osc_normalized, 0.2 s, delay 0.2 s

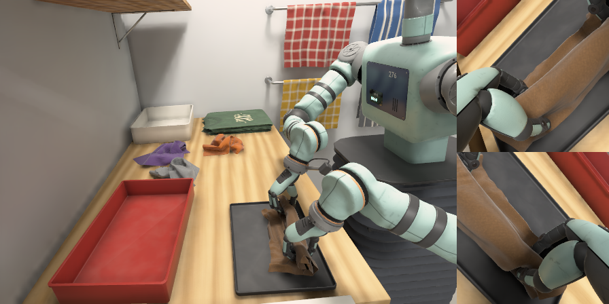R 417 155 808, -21 7 -97, 97 10 -20, 1, tips 13 29 103, 17 42 101, 4 43 101. L 417 297 804, -22 -10 -97, -97 12 21, 12, tips 13 -27 104, 17 -51 104, 4 -51 105. Base. Camera 585 715 1258, -4 -90 -43, -100 6 -5

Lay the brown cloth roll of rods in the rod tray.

[0.003, 0.001, 0.003, -0.003, 0.005, -0.007, 1.00, 0.000, 0.000, 0.000, 0.000, 0.000, 0.000, 0.000, 0.000, 0.000, 0.003, 0.002, 0.000, 0.000, 0.000, 0.000, 1.00, 0.000, 0.000, 0.000, 0.000, 0.000, 0.000, 0.000, 0.000, 0.000, 0.000, 0.000, 0.000]
